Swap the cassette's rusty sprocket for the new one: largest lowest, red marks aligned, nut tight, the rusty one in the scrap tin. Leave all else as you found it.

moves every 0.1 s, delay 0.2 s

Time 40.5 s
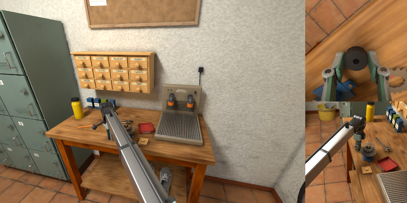C525 R424653429500600500433500574038e438601409

hold
hold
hold
R500498500
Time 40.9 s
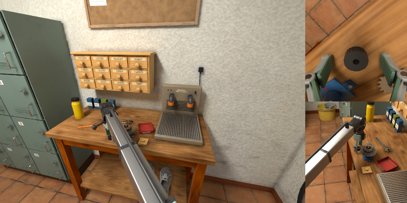C525 R425653429500600500433500574079e438601409

R500491500
R500482500501500501500
R501475501506501504500
R503472502512502507500
R507470503517503510500
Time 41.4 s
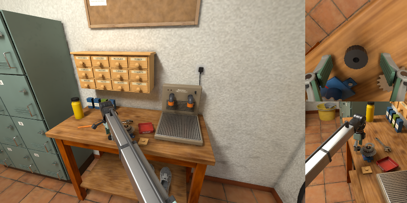C525 R425651429500600500433500574079e438599408

R512469504519504511500
R522465507518505511500
R533464509514506509500
R544469512505507504500
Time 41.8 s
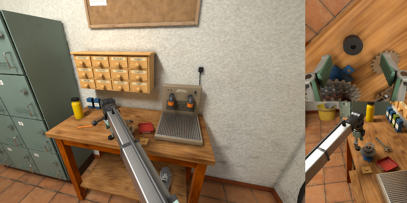C525 R426641430491598516436482574079e444592401

R549476512495507499500
R546487510486506494500
R540495508482505491500
R531504505481504490500
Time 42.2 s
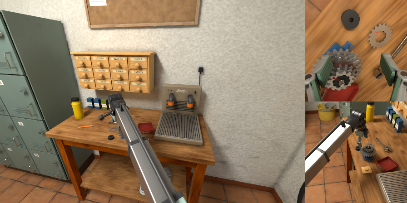C525 R438631433486596525442471577078e458584398

R523512504482504490500
R514519502487503493500
R507522501
R502518500
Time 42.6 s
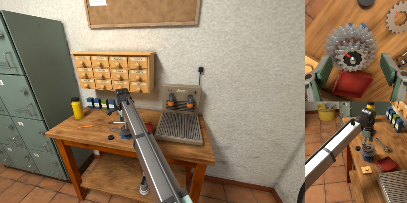C525 R450631436496600506445493583079e462582410

hold
hold
hold
hold
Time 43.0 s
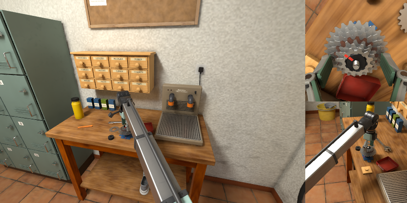C525 R452637436500600500446500584079e462587414

R500500500500500500460
R500500500500500500460
R500500500500500500460
R500500500500500500460
R500500500500500500490
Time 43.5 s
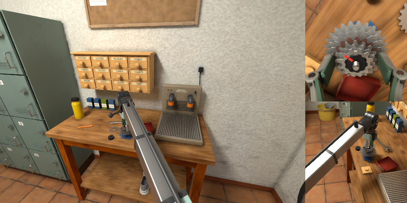C525 R452637436500600500446500584066e462587414

R500500500500500500490
R500497500500500500490
R500490500
R500483500
R500477500
R507478497
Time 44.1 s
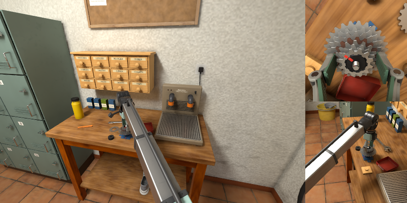C525 R452637436500600500446500584066e462586414

R519478490
R533485482
R545498474
R552513470
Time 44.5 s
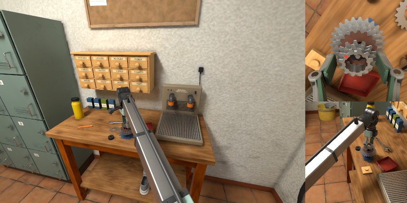C525 R453629435500600500446500584066e464580413

R556524469
R553527471
R547528474
R535522480
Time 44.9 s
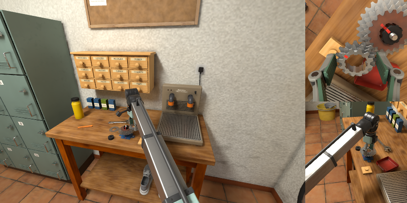C525 R469631426500600500446500584066e478582404

R521513488
hold
hold
hold
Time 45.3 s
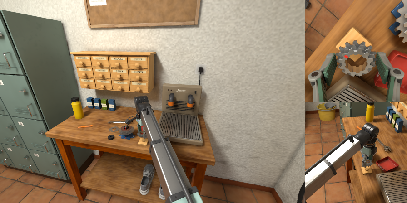C525 R482639419500600500446500584066e490589396

hold
R500517500
R500533500
R500538500
R500531500
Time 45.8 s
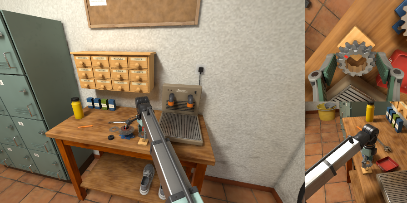C525 R482640419500600500446500584066e490590396

R500517500
hold
hold
hold
